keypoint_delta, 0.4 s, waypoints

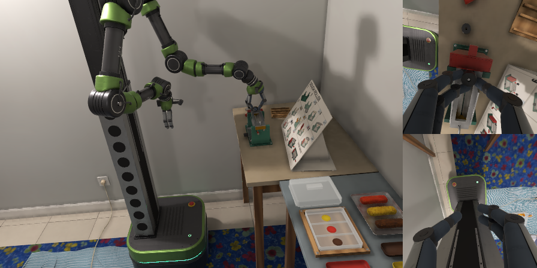R -245 697 1347, -1 100 -4, -2 -4 -100, 28, tips 0 -24 146, 12 22 147, -12 22 147. L 212 723 1472, 1 100 -1, 100 -1 6, 11, tips 0 16 145, 12 -20 147, -12 -5 144. Base. Camera 1659, -6 50 86, 99 12 0

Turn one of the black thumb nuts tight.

R499500499502499507502500498t500500500i500500500m500500500 L497498503497501501505501503t500501500i500499500m500499500 B500500501
